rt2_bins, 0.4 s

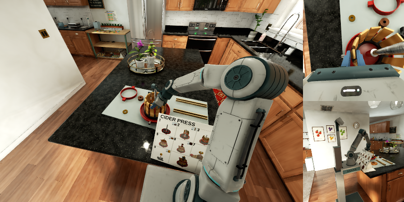R 507 256 170, 7 52 -85, 99 -14 -1, 18. Base. Head 11 44. Camera 5 166 714, 71 14 -70, 19 -98 0

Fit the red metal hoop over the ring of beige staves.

0 127 129 155 120 129 105 214 128 128 128 128 128
